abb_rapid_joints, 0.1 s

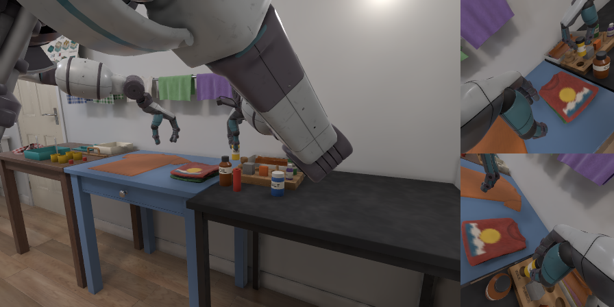R joints 74 11 -52 89 41 -77 11, 765 154 933, -1 -2 -100, 72 70 -2, 21, tips 21 36 153, 30 77 154, 6 78 154. L joints 88 84 -78 117 62 -48 34, 633 433 956, 0 0 -100, -99 15 0, 60, tips 22 -18 153, 30 -98 154, 6 -98 154. Torso joints 483. Base. Camera -110 -418 1120, 81 55 -21, 56 -83 -1
T_ROB_R: MoveAbsJ [74.4,10.5,-52.1,88.6,40.6,-77.3,11.3], vmax, fine, tool0;
T_ROB_R: g_MoveTo 21.5;
T_ROB_R: Set_thumb [21.1,35.7,153.0];
T_ROB_R: Set_index [29.9,76.9,154.5];
T_ROB_R: Set_middle [5.6,78.2,154.3];
T_ROB_L: MoveAbsJ [88.4,83.6,-78.4,117.0,62.1,-47.8,34.2], vmax, fine, tool0;
T_ROB_L: g_MoveTo 60.0;
T_ROB_L: Set_thumb [21.6,-17.8,153.2];
T_ROB_L: Set_index [29.5,-98.0,154.2];
T_ROB_L: Set_middle [5.6,-98.5,154.4];
Set_torso [482.9];
Set_base [0.0,0.0,0.0];

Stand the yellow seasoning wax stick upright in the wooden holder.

T_ROB_R: MoveAbsJ [73.8,10.0,-53.3,85.8,39.8,-73.6,10.5], vmax, fine, tool0;
T_ROB_R: g_MoveTo 6.7;
T_ROB_R: Set_thumb [23.1,56.4,147.0];
T_ROB_R: Set_index [29.6,63.4,150.4];
T_ROB_R: Set_middle [5.6,71.6,152.2];
T_ROB_L: MoveAbsJ [88.5,83.7,-78.3,117.1,62.2,-47.8,34.2], vmax, fine, tool0;
T_ROB_L: g_MoveTo 60.5;
T_ROB_L: Set_thumb [21.6,-17.6,153.2];
T_ROB_L: Set_index [29.5,-98.7,154.1];
T_ROB_L: Set_middle [5.6,-98.2,154.4];
Set_torso [482.1];
